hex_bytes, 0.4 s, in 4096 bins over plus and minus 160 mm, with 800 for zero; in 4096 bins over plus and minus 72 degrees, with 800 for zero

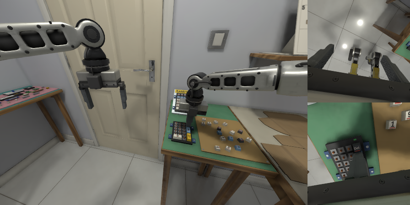R 167 325 381, 0 100 0, 97 0 -24, 0. L -165 183 317, 0 100 0, 100 0 0, 110. Base. Camera 355, 0 48 88, 100 0 0

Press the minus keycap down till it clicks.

845A4967D7FE8056DAB7D800800800800800800000800800800
